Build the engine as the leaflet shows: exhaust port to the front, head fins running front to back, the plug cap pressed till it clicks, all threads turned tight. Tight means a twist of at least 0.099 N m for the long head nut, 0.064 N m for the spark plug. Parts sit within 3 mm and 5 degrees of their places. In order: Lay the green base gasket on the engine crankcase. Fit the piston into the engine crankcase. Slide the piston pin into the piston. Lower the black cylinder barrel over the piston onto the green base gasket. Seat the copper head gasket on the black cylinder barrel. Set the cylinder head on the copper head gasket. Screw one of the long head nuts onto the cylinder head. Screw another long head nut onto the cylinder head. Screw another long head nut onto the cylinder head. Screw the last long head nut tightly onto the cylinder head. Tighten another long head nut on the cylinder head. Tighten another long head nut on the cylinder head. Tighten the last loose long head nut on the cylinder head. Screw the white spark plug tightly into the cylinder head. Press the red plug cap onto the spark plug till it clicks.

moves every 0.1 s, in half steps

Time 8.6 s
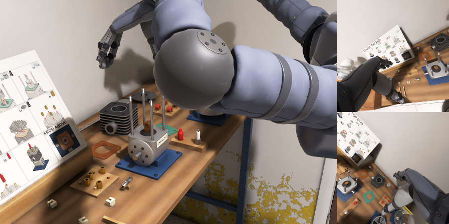C525 R501544519500600500403500525096t515488623i521606624m504606625r487607622l472604602e572533567 L483560439500600500597500475096t515512623i521394624m504394625r487393622l472396602e509538355

R500502500 L500502500
Rm500498500
Ri498500500m500481499r500489501l500498501
Ri496500500m500456485r500458494l502476507
Ri495500500m502445462r502437467l506446496
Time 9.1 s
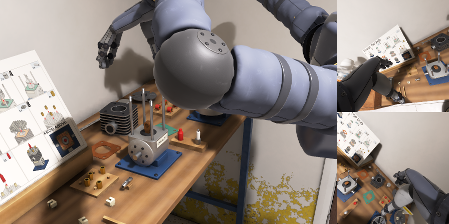C525 R501544519500600500403500525086t515488623i518605624m504572617r487576620l473589608e572533567 L483560439500600500597500475096t515512623i521394624m504394625r487393622l472396602e509538355

Rm502459456r503450448l507439468
Ri498500500m502483469l505462455
Rl501489465
Rm500499494l500500486
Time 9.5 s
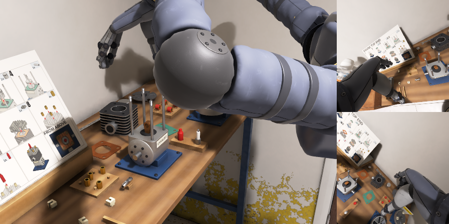C525 R501544519500600500403500525072t515488623i515605624m506544578r490540571l478538564e572533567 L483560439500600500597500475096t515512623i521394624m504394625r487393622l472396602e509538355

Rm500500496r500501495l501500495
Rl501501497 L499504496500504500500
Rl500501497 L497508489500512500500
Rr500500499l500501499 L489514478500524500500
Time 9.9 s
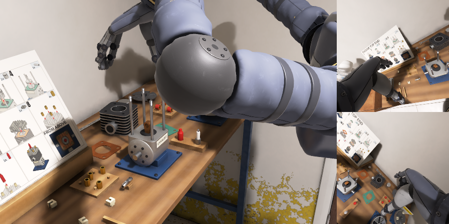C525 R501544519500600500403500525072t515488623i515605624m506544575r490541566l479539560e572533567 L482560437500600500595500469096t515512623i521394624m504394625r487393622l472396602e510539354

L484518467500536500500
L477526455500552500500
L473532445500564500500
L469536438502570501500
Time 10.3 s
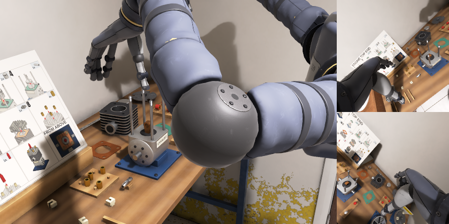C525 R501544519500600500403500525072t515488623i515605624m506544575r490540566l479539560e572533567 L477566427500600500575499434096t515512623i521394624m504394625r487393622l472396602e514549342

L467534437502572501500
L472532443500566500500
L477528453499556502500e513520483
L482522466499542502500e506506493
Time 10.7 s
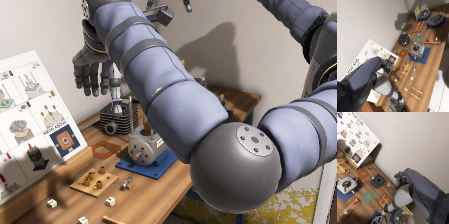C525 R501544519500600500403500525072t515488623i515605624m506544575r490540566l479539560e572533567 L471572416500600500539500408096t515512623i521394624m504394625r487393622l472396602e519557334

L487514478500528500500
L495508488500516500500
hold
hold
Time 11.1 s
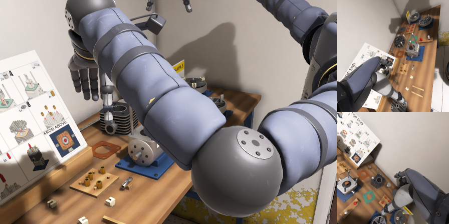C525 R501544519500600500403500525072t515488623i515605624m506544575r490540566l479539560e572533567 L470573413500600501529501404096t515512623i521394624m504394625r487393622l472396602e520558333

hold
hold
hold
L500504500
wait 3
R501502498
R500504494496500499500
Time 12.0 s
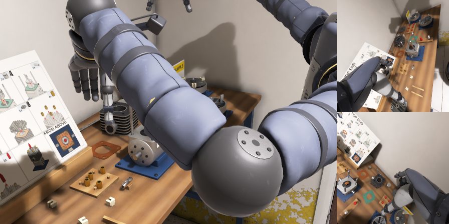C525 R501544518500600500403500525072t515488623i515605624m506544575r490540566l479539560e572533567 L470573414500600500529500404096t515512623i521394624m504394625r487393622l472396602e520558333

R500508485490498499500
R500512477482498497500e501502502
R500516469474498495500e501502502
R499516458468498496500e499508504
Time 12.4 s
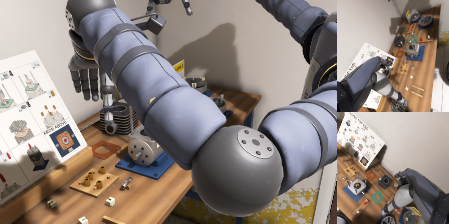C525 R501547512503599485403506523072t515488623i515606624m506544575r490540566l479539560e572534568 L470573414500600500529500404096t515512623i521394624m504394625r487393622l472396602e520558333

R501516451460498494500e499510504
R503512443451500489500e499512504
R505506435443502487500e498516506
R506496429438504483500e498516506
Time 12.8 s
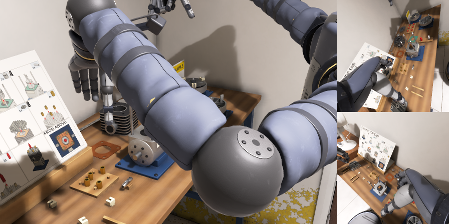C525 R502548497510586449404522518072t515488623i515606624m506544575r490540566l479539560e572537569 L470573413500600500529500404096t515512623i521394624m504394625r487393622l472396602e520558333

R506486429431506479500e500516506
R506474431424510474500e500518506
R504460437418514468500e500524508
R499444448413516462500e502526509
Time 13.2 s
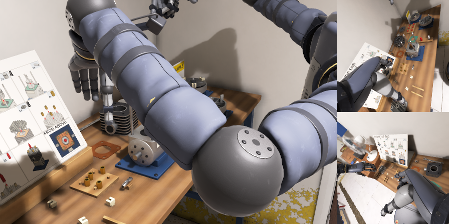C525 R503539481518541411413549505072t515488623i515606624m506544575r490540566l479539560e572542571 L470573413500600501529500404096t515512623i521394624m504394625r487393622l472396602e520558333

R491432464409520455500e504526509
R477426484405522446500e504526509
R464422505402524441500e506528510
R451426530402526434500e504526507
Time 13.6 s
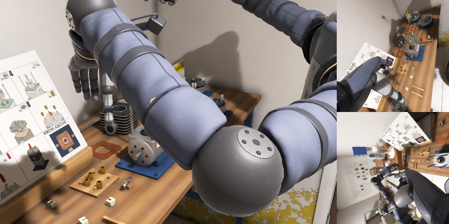C525 R496519479502468405437573473072t515488623i515606624m506544575r490540566l479539560e573548573 L470574413500600500529500404096t515512623i521394624m504394625r487393622l472396602e520558333

R436436553399526428500e504528507
R428452570398526423500e506528508
R424474575400522417500e503522505
R425496571401516413500e499516502
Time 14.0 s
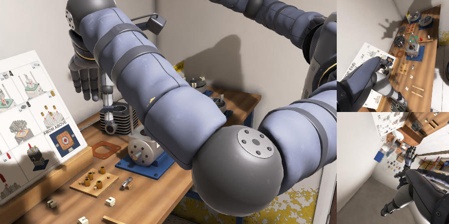C525 R479508495454425453472563427072t515488623i515606624m506544575r490540566l479539560e574554574 L470573414500600500529500404096t515512623i521394624m504394625r487393622l472396602e520558333

R430520560403510412500e494510498
R439542544406504411500
R447562527408502409500
R457578515411500408500
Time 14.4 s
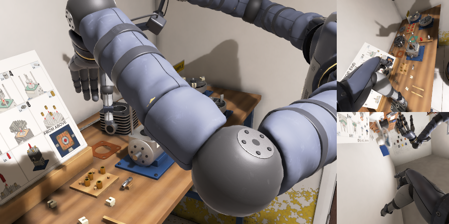C525 R464519506409458500495510401072t515488623i515606624m506544575r490540566l479539560e572557574 L470573414500600500529500404096t515512623i521394624m504394625r487393622l472396602e520558333

R467592506415500409500
R478604496419504408500
R492612492425506410500
R505622491431510411500e491506495
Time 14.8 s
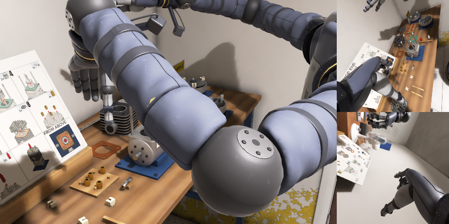C525 R460544506404528508480458411072t515488623i515606624m506544575r490540566l479539560e571557573 L470574413500600500529500404096t515512623i521394624m504394625r487393622l472396602e520558333

R513636497439516409500e494514498
R522646510449522412500e496518499
R531646523462526417500e503522503
R537638533474528427500e503526503
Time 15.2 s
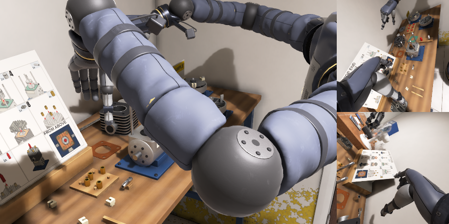C525 R467577508442581502438457435072t515488623i515606624m506544575r490540566l479539560e570562573 L470574413500600500529500404096t515512623i521394624m504394625r487393622l472396602e520558333

R542626538484526436500e507524504
R545612539488522443500e511522505
R546598535493518448500e511522505
R544582530495516457500e506518502
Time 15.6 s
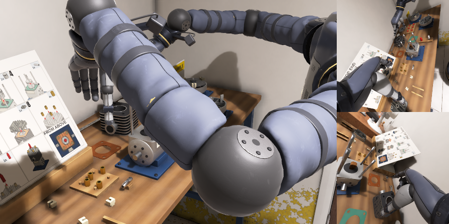C525 R478601516479598501416483449072t515488623i515606624m506544575r490540566l479539560e572568574 L470573414500600500529500404096t515512623i521394624m504394625r487393622l472396602e520558333

R539566523497512464500e504510501
R533552517497510472500e504506501
R525536513499508479500e504508501
R516524509499504487500
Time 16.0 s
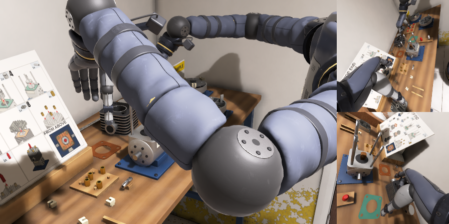C525 R485611520498600500411499455072t515488623i515606624m506544575r490540566l479539560e574571575 L470573414500600501529500404096t515512623i521394624m504394625r487393622l472396602e520558333

R507512504500502494500
hold
hold
hold
R501512498500494500500t500508502i500492502
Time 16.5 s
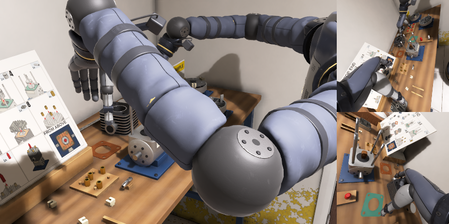C525 R486612520500600500410500456072t515488623i515606624m506544575r490540566l479539560e574572575 L470574413500600500529500404096t515512623i521394624m504394625r487393622l472396602e520558333

R501526498500488500500t500512501i500489501
R500546500500482500500t500512501i500488501
R500562500500474500500t500510498i500489494
R500570500499470502500t500509493i500488487
